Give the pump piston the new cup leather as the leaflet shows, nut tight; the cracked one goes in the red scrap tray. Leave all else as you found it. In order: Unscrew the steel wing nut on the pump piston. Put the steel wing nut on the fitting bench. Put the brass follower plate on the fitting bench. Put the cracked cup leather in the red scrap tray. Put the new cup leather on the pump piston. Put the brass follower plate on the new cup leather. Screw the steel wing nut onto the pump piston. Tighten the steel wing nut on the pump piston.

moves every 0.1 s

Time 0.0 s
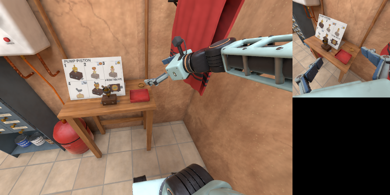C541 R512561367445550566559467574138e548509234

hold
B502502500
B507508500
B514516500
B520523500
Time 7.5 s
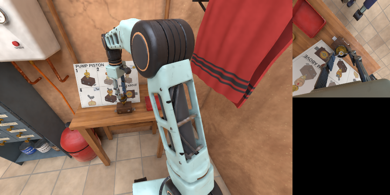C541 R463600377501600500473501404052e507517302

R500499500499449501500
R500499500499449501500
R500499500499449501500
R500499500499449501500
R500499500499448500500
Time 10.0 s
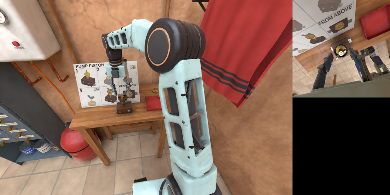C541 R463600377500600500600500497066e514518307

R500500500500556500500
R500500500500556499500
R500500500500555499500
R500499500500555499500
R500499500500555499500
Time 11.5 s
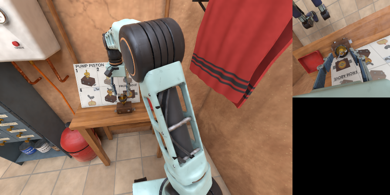C541 R463600377500600499401500512066e502517299

R500500500500556499500
R500500501501555499500
R500500500501555500500
R500500500500555500500
R500500500500555500500
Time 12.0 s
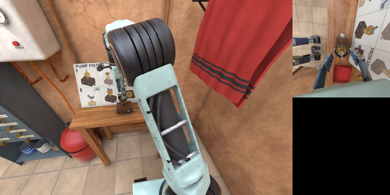C541 R463600377500600500460500592066e498518297

R500500500500555499500
R500500500500555499500
R500500500500555500500
R500500500500556500500e487503495
R500500500500555499500
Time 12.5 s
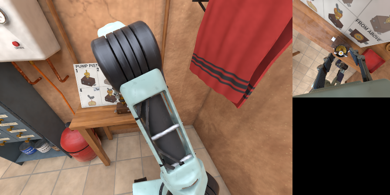C541 R463600377500600500559500581066e493519295

R499500500500552499500
R500500500500536500500
R500500500500518500478
R500501500500507499500
R500500500500503500500
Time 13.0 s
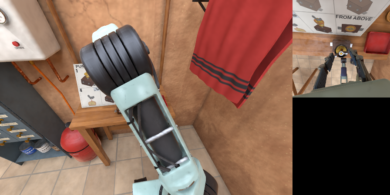C541 R463600377500600500589500546059e489520294

R500500500500501500500
hold
hold
hold
hold
R500500500500477500500
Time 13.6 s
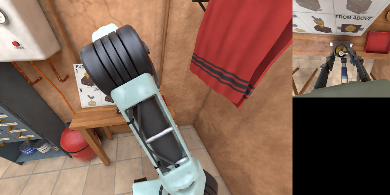C541 R463600377500600500589500545052e489520294

R500500500500454500500
R500500500500445501500
R500500500500444501500
R500500500500444501500
R500500500500444501500
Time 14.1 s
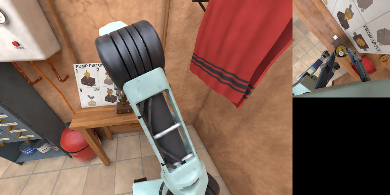C541 R463600377500600500514500599052e495519296

R500500500499445501500
R500500500499444501500
R500500500499444501500
R500500500499445501500
R500500500500445500500
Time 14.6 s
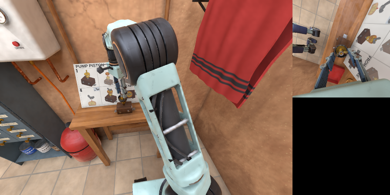C541 R463600377500600500422500562052e500517298

R500500500500445500500
R500500500499445501500
R500500500499444501500
R500500500500444501500
R500500500500444501500
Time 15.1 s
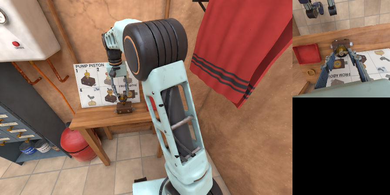C541 R463600377501600500407501463052e504517300

R500500500499445501500
R500500500499444501500e505500502
R500500500499444501500
R500500500499445501500
R501500500499445501500
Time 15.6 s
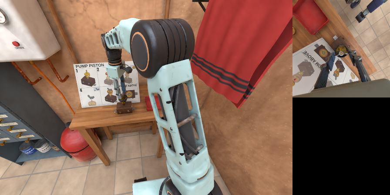C541 R463600377501600501484501401052e507517302

R501500500498445501500
R501500500498444501500
R500500500499444500500
R500500500499444500500
R500500500499443500500
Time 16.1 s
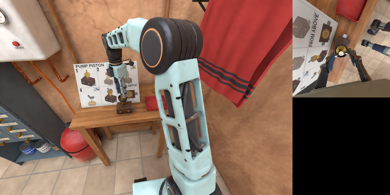C541 R463600377500600501577501436052e512517305

R500500500499444500500
R500500500499445500500
R500500500500445500500
R500500499500448500500
R500500500500464500500
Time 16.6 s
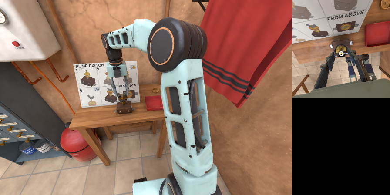C541 R463600377500600500595500532052e516518308

R500500500500481500514
R501500500500493500500
hold
hold
hold
hold
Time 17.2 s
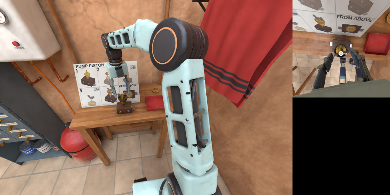C541 R463600377500600500588500548066e517518308

R499500500500523500500
R499500500500546500500
R500500500500555500500
R501500500500556499500
R500500500500555499500
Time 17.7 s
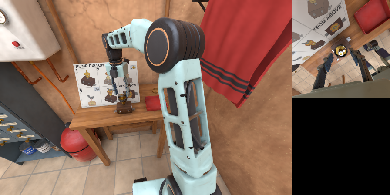C541 R463600377500600500594500466066e514518306

R499500500500555499500
R500500500500556500500e490499493
R500500500500556500500
R500500500500555499500
R500500500500555499500
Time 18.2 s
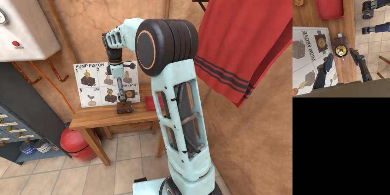C541 R463600377500600500518500402066e509517303

R500500500500555499500
R500500500500555499500
R500500500500555499500
R500500500500556500500
R500500500500555500500
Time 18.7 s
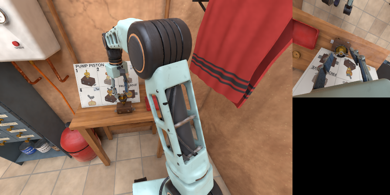C541 R463600377500600500424500435066e505517301

R500500500500554499500
R500500500500554499500
R500500500500556499500
R500500500500556500500
R499500500500555500500
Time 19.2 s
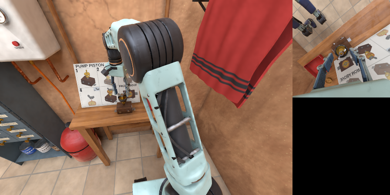C541 R463600377500600500405500532066e502517299

R500500500500555499500
R500500500500555499500
R500500500500555499500
R500500500500555499500e489502494
R500500501501556499500
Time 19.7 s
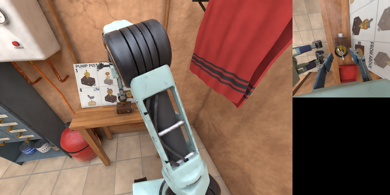C541 R463600377500600500479500598066e497518297

R500500500501555499500
R501500500500555500500
R500500500500555500500
R500500500500555499500
R500500500500552499500
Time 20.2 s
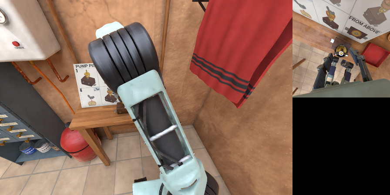C541 R463600377500600500567500575066e492520295

R500500500500536500500
R500500500500518500478
R500500500500507500500
R500500500500503500500
R500500500
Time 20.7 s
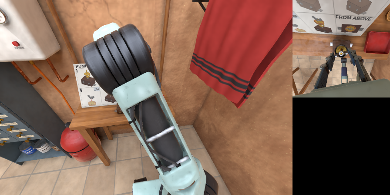C541 R463600377500600500589500545053e490520294

hold
hold
hold
hold
R500500500500477500500
R500500500500454500500
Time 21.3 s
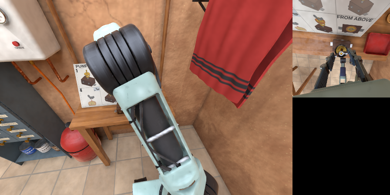C541 R463600377500600500587500549052e491520294

R500501500500445501500
R500501500500444501500
R500501500500444501500
R501501500500444501500
R501501500500445501500
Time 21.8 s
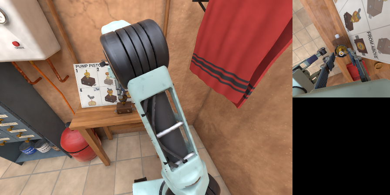C541 R463600377500600500493500600052e496518296

R500501500499445500500
R500501500500444500500
R500501500500444501500e506499503
R500501500499445501500
R500500500499444501500
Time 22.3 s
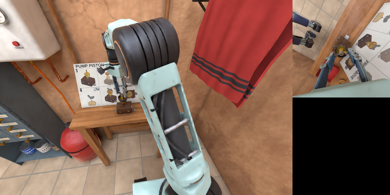C541 R463599377500600500411500545052e500517298

R500500500500444501500
R500500500500444501500
R500501500500444501500
R500501500500444501500
R500501500499445501500
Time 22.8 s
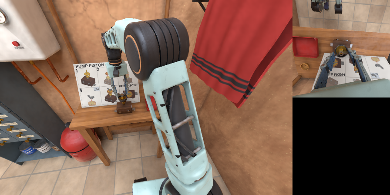C541 R463599377501600500417501445052e505517301

R500501500499445501500
R500501500499444501500
R500501500499445501500
R500501500498444501500
R500501500498445501500
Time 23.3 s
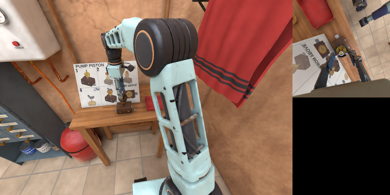C541 R463599377501600501505501400052e509517303

R500501500498445501500
R500501500498445500500e504501505
R500501500499444500500
R500501500499444500500
R500501500499444500500
